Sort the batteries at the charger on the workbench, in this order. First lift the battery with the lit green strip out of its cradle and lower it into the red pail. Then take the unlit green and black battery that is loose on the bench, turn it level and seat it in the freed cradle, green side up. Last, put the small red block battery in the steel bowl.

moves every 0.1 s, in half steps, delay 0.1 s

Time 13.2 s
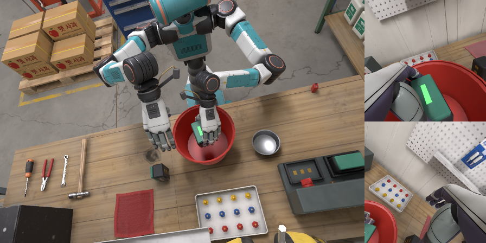C563 R454656311500600500513500401093t515490622i521603619m504605623r487605619l472601598e394652377 L473710328465594493471496596093t515508622i521397619m504399623r487396619l472403601e548702390

L501588503e512548520
L501574503e509540516
L499560502e505532515
L499542502e503522510
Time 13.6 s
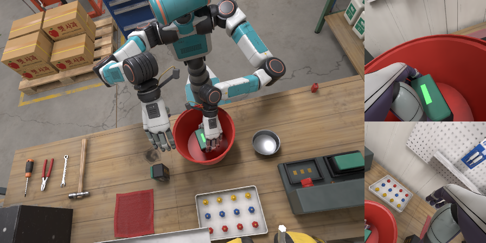C563 R454656311500600500513500401093t515490622i521603619m504605623r487605619l472601598e394652377 L473730328465594493471496596093t515508622i521397619m504399623r487396619l472403601e551713394

L501526503e503514508
L501516503e502508505
L500506500
hold
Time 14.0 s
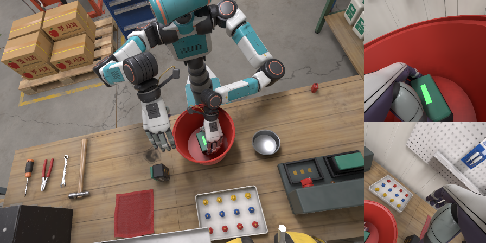C563 R454656311500600500513500401093t515490622i521603619m504605623r487605619l472601598e394652377 L473738328465594493471496596093t515508622i521397619m504399623r487396619l472403601e551716396

hold
Lt499459498i500525504m500508501
hold
L499500502t499470501i500519504m500506501r501505501l501501501
